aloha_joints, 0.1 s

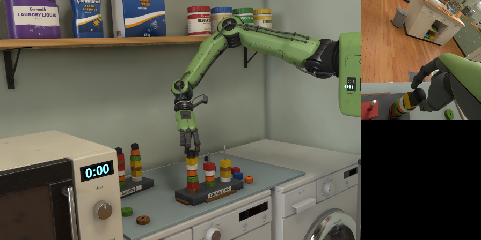R joints -47 123 91 40 72, 463 -373 182, 0 0 -100, 43 90 0, 4, tips -1 32 124, 31 58 125, 7 44 70, -10 41 62. Torso joints 773. Base. Camera 1114 745 508, -47 -86 -17, -87 49 -5
[-0.812, 2.155, 1.587, 0.694, 1.256, 0.05, -0.001, 0.032, 0.124, 0.031, 0.058, 0.125, 0.007, 0.044, 0.070, -0.010, 0.041, 0.062, 0.773, 0.000, 0.000, 0.000]

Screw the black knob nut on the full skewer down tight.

[-0.812, 2.155, 1.587, 0.695, 1.257, 0.00, 0.010, 0.040, 0.123, 0.025, 0.049, 0.122, 0.007, 0.044, 0.070, -0.010, 0.041, 0.062, 0.773, 0.000, 0.000, 0.000]
